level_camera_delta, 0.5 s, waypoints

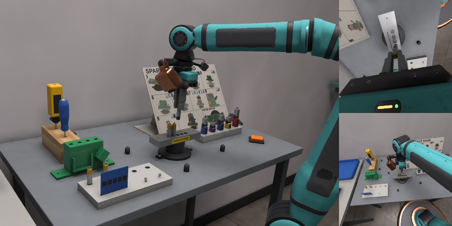R 53 290 1071, 0 100 0, 64 0 -77, 13. Camera 474, 2 29 96, 100 -7 0

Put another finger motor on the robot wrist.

R502551503501501499487
